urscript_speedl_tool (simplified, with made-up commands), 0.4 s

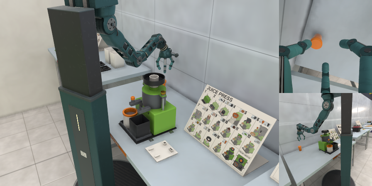R 170 660 1629, -1 100 -1, -91 -1 -42, 70, tips 0 -43 153, 38 22 153, -37 21 153. Base. Camera 860, -1 46 89, 100 2 0

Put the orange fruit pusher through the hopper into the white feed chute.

speedl(in_tool([-0.106, -0.037, 0.174, -0.01, 0.00, -0.19]), a=5)
rq_move(135)
set_thumb([0.000, 0.000, 0.000])
set_index([0.000, 0.000, 0.000])
set_middle([0.000, 0.000, 0.000])
set_base([0.000, 0.000, 0.000])
